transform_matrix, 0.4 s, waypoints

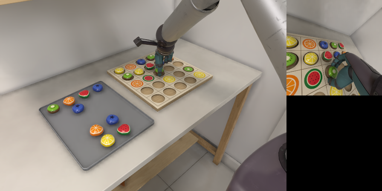R 670 -46 782, 0 -1 -100, 82 -57 1, 39, tips 14 18 124, 24 71 126, 6 72 125, -10 42 56, -22 42 51. Camera 53 424 1256, 66 -41 -62, -53 -85 0
matrix: 0.572 0.820 0.005 0.670 0.820 -0.572 -0.006 -0.046 -0.002 0.007 -1.000 0.782; gripper: 0.039; thumb: 0.014 0.018 0.124; index: 0.024 0.071 0.126; middle: 0.006 0.072 0.125; ring: -0.010 0.042 0.056; little: -0.022 0.042 0.051

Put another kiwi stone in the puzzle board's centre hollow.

matrix: 0.469 0.883 0.005 0.654 0.883 -0.469 -0.002 -0.022 0.000 0.005 -1.000 0.808; gripper: 0.056; thumb: 0.014 0.010 0.124; index: 0.024 0.081 0.125; middle: 0.006 0.083 0.125; ring: -0.010 0.040 0.061; little: -0.021 0.040 0.055
